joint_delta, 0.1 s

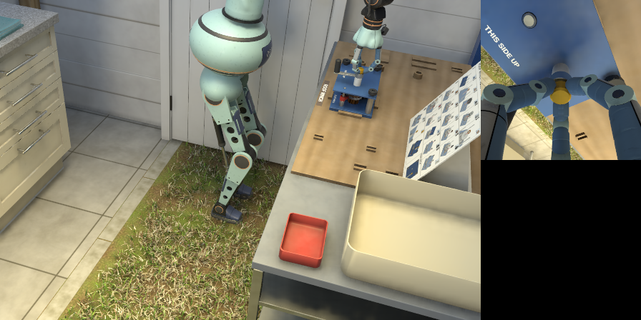R joints 31 35 89 3 53 27, 466 -286 991, -1 0 -100, 49 -87 -1, 14, tips 0 -15 145, 12 7 145, -14 8 146. Torso joints 310. Base. Camera 460 -1946 1755, -18 79 -59, 96 27 8

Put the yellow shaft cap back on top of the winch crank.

R500504497500500500498t500523486i473484480m529482478 B500500500
